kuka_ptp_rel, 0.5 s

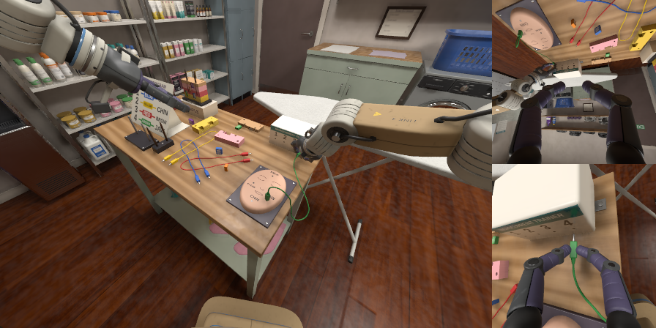R joints 102 7 -113 69 -51 -21 -81, 637 -122 45, 67 3 -74, -44 -78 -43, 6, tips 0 -12 146, 0 10 146. L joints 134 56 -94 111 -63 17 27, 468 222 293, 53 -49 -70, 67 74 0, 26, tips 0 21 146, 0 -22 147. Torso joints 407. Base. Camera 113 13 461, 72 10 -69, 14 -99 0

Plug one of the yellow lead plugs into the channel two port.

R: PTP_REL {A1 -0.65, A2 -0.44, A3 -0.71, A4 -4.09, A5 1.82, A6 2.24, A7 -2.96}
R: GRIP(0.0)
L: GRIP(25.9)
